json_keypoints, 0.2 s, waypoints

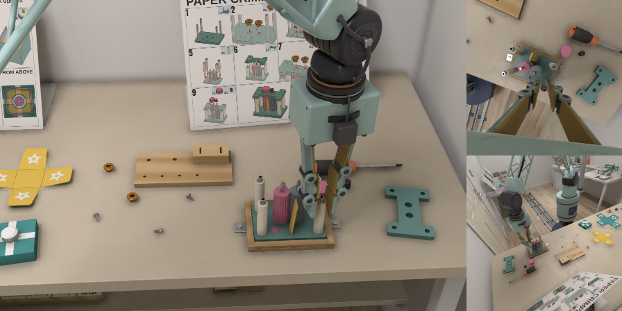R 493 -701 94, 0 1 -100, 25 -97 -1, 26. Base. Camera -322 -510 869, 77 -3 -63, -5 -100 0
{"arm": {"points": [493.3, -702.0, 214.2, 487.0, -679.1, 94.3, 498.6, -723.6, 94.0]}, "base": [0.0, 0.0, 0.000]}

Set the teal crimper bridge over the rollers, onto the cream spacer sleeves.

{"arm": {"points": [493.1, -702.0, 222.2, 486.3, -676.4, 102.3, 499.3, -726.4, 102.0]}, "base": [-0.2, 0.0, 0.000]}
